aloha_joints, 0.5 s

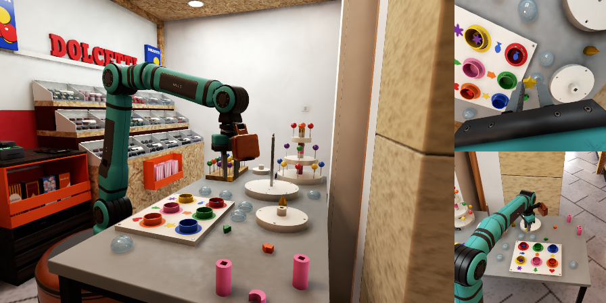R joints -6 6 98 0 76 39, 714 65 911, 0 1 -100, 55 84 0, 25. Camera 1221 -545 1101, -64 75 -15, 76 65 1
[-0.098, 0.110, 1.704, 0.006, 1.324, 0.675, 0.23]

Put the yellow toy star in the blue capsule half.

[0.085, 0.122, 1.723, -0.004, 1.291, 0.098, 0.21]
